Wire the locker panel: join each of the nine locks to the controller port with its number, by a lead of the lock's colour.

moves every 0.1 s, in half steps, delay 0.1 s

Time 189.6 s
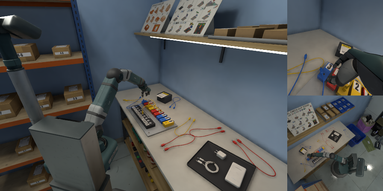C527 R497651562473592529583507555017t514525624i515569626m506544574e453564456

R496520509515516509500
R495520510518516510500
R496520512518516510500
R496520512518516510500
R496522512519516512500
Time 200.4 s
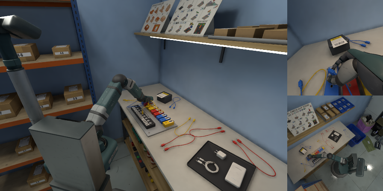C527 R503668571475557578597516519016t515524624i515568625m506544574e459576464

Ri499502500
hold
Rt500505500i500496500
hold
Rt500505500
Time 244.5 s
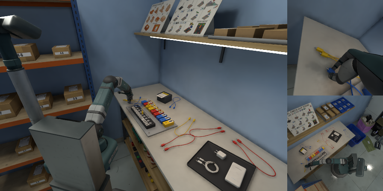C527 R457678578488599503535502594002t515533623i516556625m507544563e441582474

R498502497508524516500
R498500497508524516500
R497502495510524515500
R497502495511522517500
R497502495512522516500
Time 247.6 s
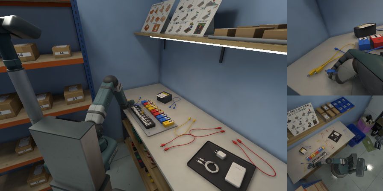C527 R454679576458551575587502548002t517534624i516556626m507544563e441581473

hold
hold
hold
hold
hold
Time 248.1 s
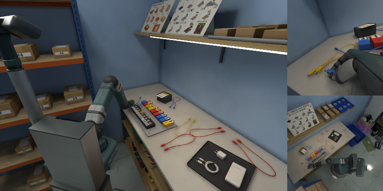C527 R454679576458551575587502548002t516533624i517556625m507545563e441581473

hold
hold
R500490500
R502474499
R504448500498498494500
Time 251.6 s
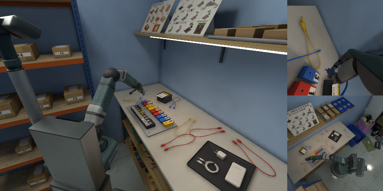C527 R494648569550584522484483597002t518533624i517556625m507545563e448564458

R502514499495494492500
R502508499
hold
hold
hold
R500504500499498498500t500514495i501487495
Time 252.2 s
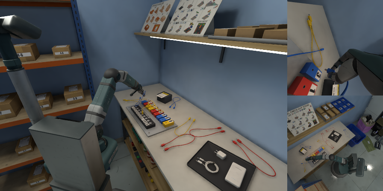C527 R495651569554581522478488597002t518533624i517556625m507545563e449565459

R500508500497496495500
R498514501496492490500
R498522501495490489500
R497530499494492490500t501512496i502488495
R497534499496494493500
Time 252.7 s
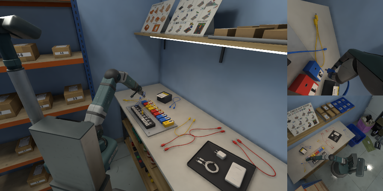C527 R495655569558578523471493596002t517534624i516556625m507545563e449567460

R500530500497496495500
R500522500
R500514500
hold
hold
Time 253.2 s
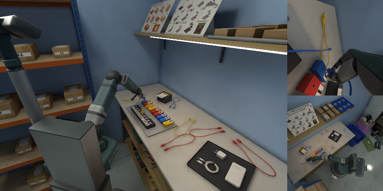C527 R495662569560577523469496595002t517534624i516556625m507545563e450570463

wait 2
R499504498t500513495i502486495
R501508497t500514495
R501508497t500515495i503485495
R500508500i503485494
R498508501
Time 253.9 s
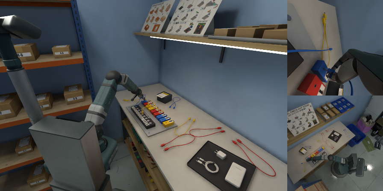C527 R495663569560577523469496595002t517534623i516556625m507545563e450570463

R497508499
R499508498
R497508499
R495508496501496494500
R492508495504492491500
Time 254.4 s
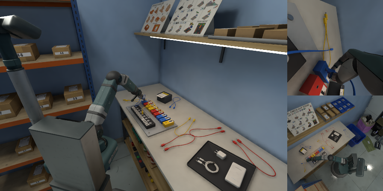C527 R495664569560577523469496595002t516534623i517556625m507545563e450571464

R491508494504492488500
R491508494504492488500
R492508495502494492500
R491508496
R492508495
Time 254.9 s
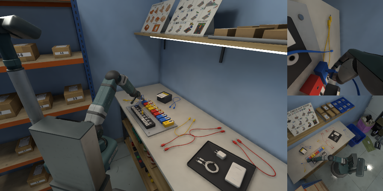C527 R493664568565570530463495593001t514535623i517557625m507545563e449570463

R498506494t505513496i502484494
R503506493
R507506496
R506506498
R506508501
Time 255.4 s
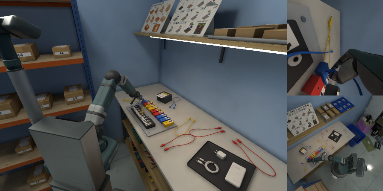C527 R492665568565569530462496592002t515535623i517557626m507545563e449569463

hold
R504508500
hold
R502508499
hold
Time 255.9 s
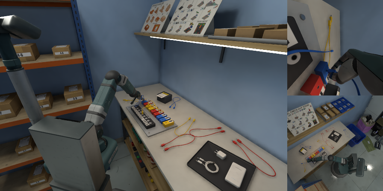C527 R493665568565569530462496592002t515534623i517557626m507545563e449570463

hold
R502502499
R502498499
R501498502
hold
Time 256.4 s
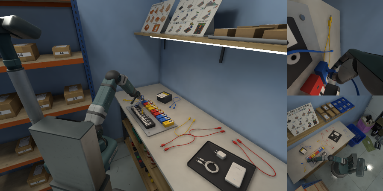C527 R493664568565570530462496592002t516534623i517557625m507545563e449569463

R499500503
hold
hold
hold
R501498502
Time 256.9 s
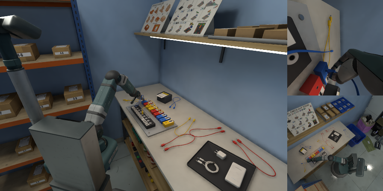C527 R493664568565570530462496592002t516534624i517556625m507545563e449570463

R501496502
hold
R500500500
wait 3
R500502500
R501504502
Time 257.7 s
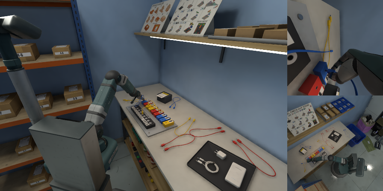C527 R493664569565570530462496592002t517534624i517556625m507545563e449570463

R501506502
R502508499
R501510497
hold
R500510500
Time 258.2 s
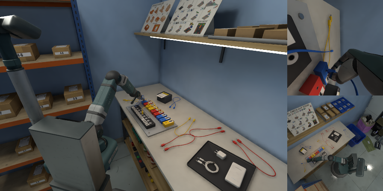C527 R493665569565569530462496592002t516534624i517556625m507545563e449570464

Rt504515495i502485494
hold
hold
Rt505522492i503478490
R501508497t505525490i504475488
Rt505526489i504474487
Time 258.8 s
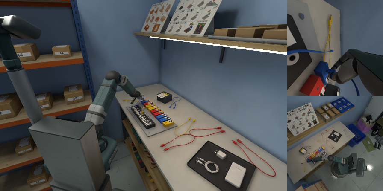C527 R493665569565569530462496592002t516534624i517556625m507545563e449570464

Ri504473487
R502510499
R502512499
R502514499
R503516498
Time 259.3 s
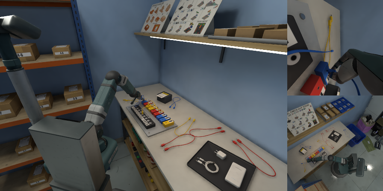C527 R493665568565569530462496592001t515535623i516557626m507545563e449570464

R503518498
R503520498
R503520498
R503522498
hold
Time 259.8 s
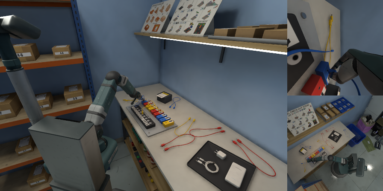C527 R493666568566569530462495592000t515536623i516557626m507545563e449571464

R503520498497502502500
Rt508524490
hold
hold
R500520496
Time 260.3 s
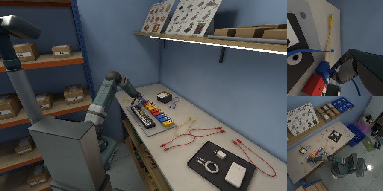C527 R494666568565569530463495593000t514536623i516557626m507545563e449571464

R498520494
hold
hold
hold
R502520499497500499500
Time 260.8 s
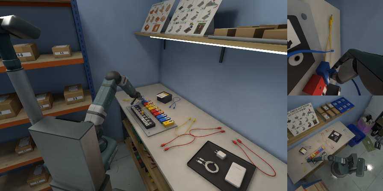C527 R493666568565569530463495593000t515536623i516557626m507545563e449571464

R500520500
R500520496
R500520493
R504520495
R507520496497502502500
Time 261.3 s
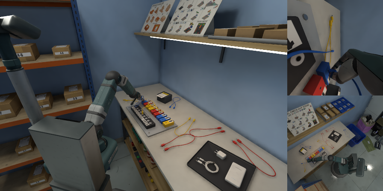C527 R493666568566569531462495592000t515536623i516557626m507545563e449571464

R506520498
R504518502
R500516500
R499516498
hold
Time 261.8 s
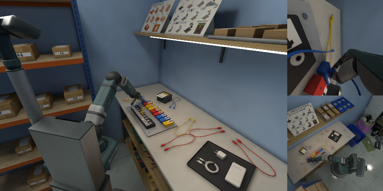C527 R493667568565570530463495593000t516536623i516557626m507545563e449571464

R501514497
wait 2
R501508497t503512496i502485494
R501502497t500501500i500499500
R500500500t500498500i500502500
R500498500t500496500i500504500
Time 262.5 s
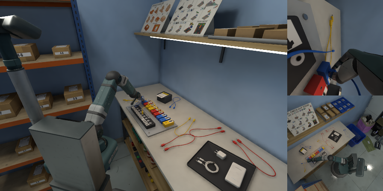C527 R493667568565570530463495593002t516535623i516559626m507545563e449571464

Rt500493500i500508499m500500502
R500498500t500492501i500508499m500498506
R496492498500500500500t499496501i499504500m500499504
R492484495500498500500m499499507
R486470492m499500505
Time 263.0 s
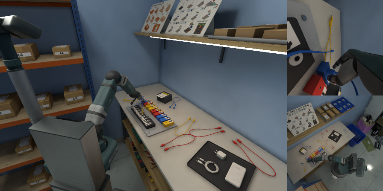C527 R493665568565570530462496593014t515527624i515567626m507544568e449570464

R482458490500498500500m499500505
R479446489500496500500m500500502
R477438491m500500502
R480438491500498500500
R483446492500498500500
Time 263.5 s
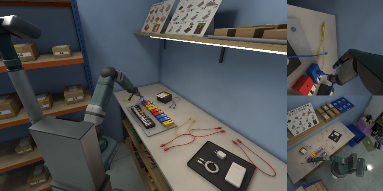C527 R487652565564570531460496592013t515527624i515567626m506543573e445562457

R490462495
R493476497
R497488499
hold
hold
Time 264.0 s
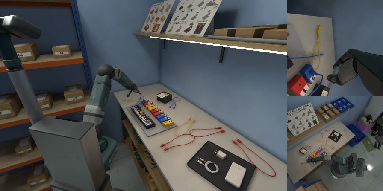C527 R485644564564570532459495591012t515527624i515567626m506543574e443557452

hold
R502500503499502503500t500497500i500502499
R503500505502504506500
R504500510505508511500
R505500516507514519500
R506500520508518524500
R507498522510518527500
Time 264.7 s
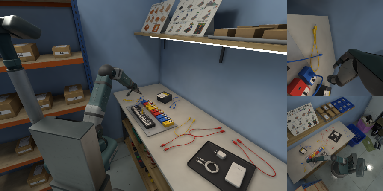C527 R486644566561573531464491593016t515525624i515568625m506544574e444558454

R507500522508520528500
R508500524508520528500
R508500524510520527500
R507500522511520529500
R507498522511520529500
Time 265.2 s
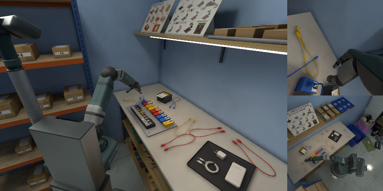C527 R487645572544586527488476596016t515525624i515568625m506544574e446562457

R507500522510520527500
R509500522510520527500
R508500521510520527500
R508500521513520528500
R508500521513520528500
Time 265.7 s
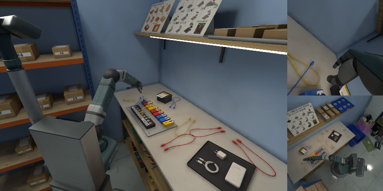C527 R488645578525592529515467593016t515525624i515568625m506544574e448566461

R508502521510520527500
R508502521510520527500
R508502521510520527500
R508500521513520528500
R508502521513520528500
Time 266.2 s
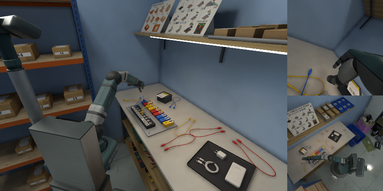C527 R490645584506593535541465584016t515525624i515568625m506544574e450571464

R507502522510520527500
R507504522510518527500
R508502521512520526500
R507502519513520528500
R507502519511520529500
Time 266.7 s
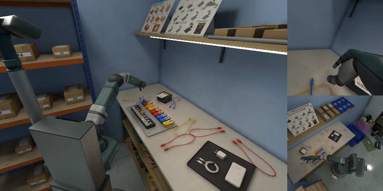C527 R491646591490589545564471571016t515525624i515568625m506544574e452577468

R508504521511520529500
R508504521513520528500
R507506519512518526500
R507506519512518526500
R506514517510518527500
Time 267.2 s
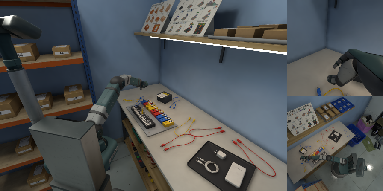C527 R493646597477579557582484555016t515525624i515568625m506544574e453583471

R506522513509516525500
R505530511509514522500
R505534508510514520500
R504540507507514519500
R503542505506512517500
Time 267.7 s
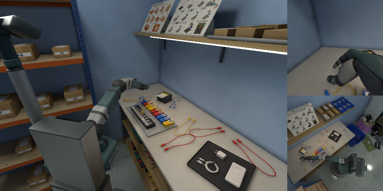C527 R494652601470567568591500541016t515525624i515568625m506544574e454590474

R502534503506508513500
R501524502505506508500
R500510500
hold
R502500499
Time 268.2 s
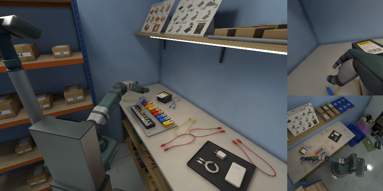C527 R494660602468560573594508534016t515525624i515568625m506544574e455594476

hold
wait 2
R493510500
R484522501500498500500
R472542504502496499500
R463556505503494498500
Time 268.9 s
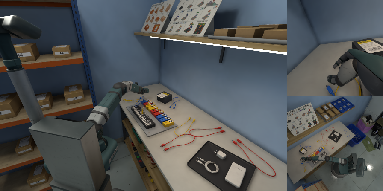C527 R493662602468560573593508535016t515525624i515568625m506544574e455595476

R466560502
R475558502502496499500
R485544502
R494530502
R497516499
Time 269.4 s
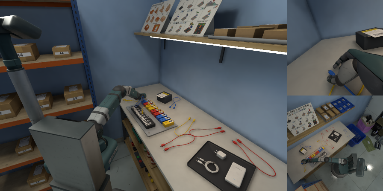C527 R485676603466559573592506539016t515525624i515568625m506544574e453602479

hold
hold
Rt500506500i500497500
hold
Ri500497500
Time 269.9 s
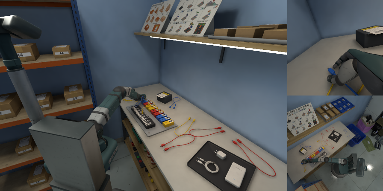C527 R485679603465559573592506539013t515527624i515567625m506544574e453604480

Rt500504500i500496500
Rt500504500
Rt500504500i500496500
Rt500504500i500496500
Rt500504500i500496500
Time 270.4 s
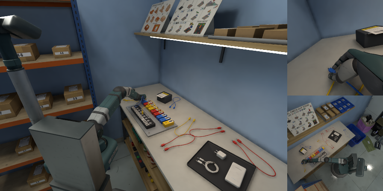C527 R485679603465559573592506539005t515533624i516563625m506544574e453604480

Rt500501500i500499500
Rt501505498i501495498m500500499
Rt501510497i501490497m500500497
Rt501511496i501490497
Rt500505498i500495498m500500497
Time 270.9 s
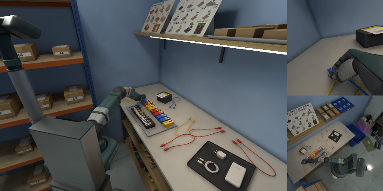C527 R485679603465559573592506539001t515536624i516560625m506544572e453604480

Rm500500497
Rm500500497
Ri501496499m500500497
hold
Rt501505499m500500497
